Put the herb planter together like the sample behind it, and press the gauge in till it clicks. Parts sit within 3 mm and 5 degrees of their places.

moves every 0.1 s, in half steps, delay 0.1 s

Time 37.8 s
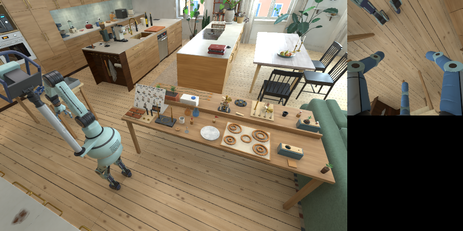C541 R218748540500600500400500507100t500442647i550529647m450529647e274628509

hold
B503500497
B507500491
B513500483
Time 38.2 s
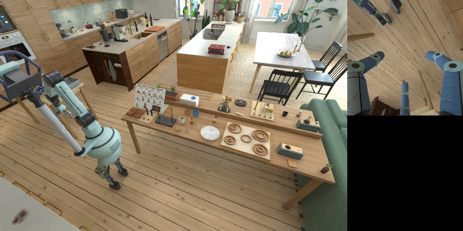C541 R218748541500600500400500507100t500442647i550529647m450529647e274628509

B518500476
B524500470
B529500464
B533500458
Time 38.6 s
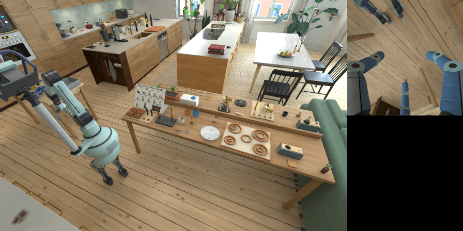C541 R214748549500600500401500514100t500442647i550529647m450529647e268628514

B537500453
B541499447
B545499441
B549499438
